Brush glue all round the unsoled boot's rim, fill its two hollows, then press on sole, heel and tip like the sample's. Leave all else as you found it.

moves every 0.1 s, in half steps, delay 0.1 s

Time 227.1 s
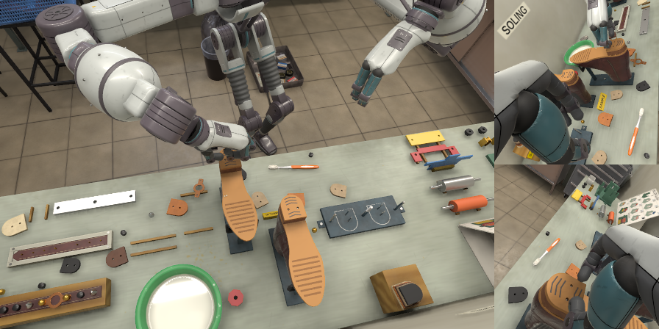C559 R494667354500600500598500519014t524534633i526583635m509554589e390626422 L580633386499600500564500577031t522468653i529417655m505416654e664647466

R499488498
R499498498
hold
hold
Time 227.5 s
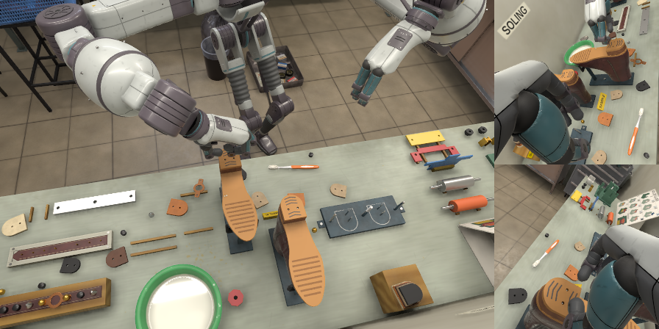C559 R494662354498600500598502519016t524533633i526584635m509555593e391626421 L580633386499600500564500577031t522468653i529417655m505416654e664647466

R497494503t500498500i499502500
R491488505t500495500i499505500
R481480508t500491501i499508500
R471474512t499490506i498510506
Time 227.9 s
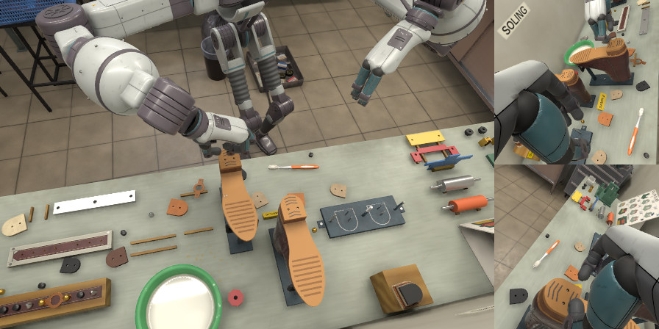C559 R493661355498600500598502519019t524531633i525586635m509555593e390626422 L580633386499600500564500577031t522468653i529417655m505416654e664647466

R462468517t497489511i497510511
R456464519t496490515i497510515
R452460520t499492513i499508513
R453460522t501490508i500510507
